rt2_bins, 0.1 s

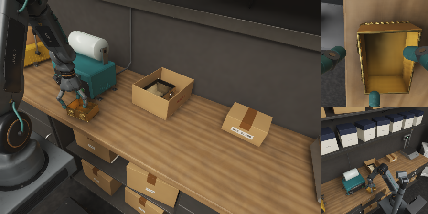R 415 155 961, 1 -4 -100, 92 -38 2, 88, tips 0 -52 147, 45 26 147, -45 26 146. Camera -55 -531 1557, 72 33 -61, 49 -87 10

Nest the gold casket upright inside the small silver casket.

0 128 127 124 128 128 128 97 128 128 128 128 128 128 128 128 128
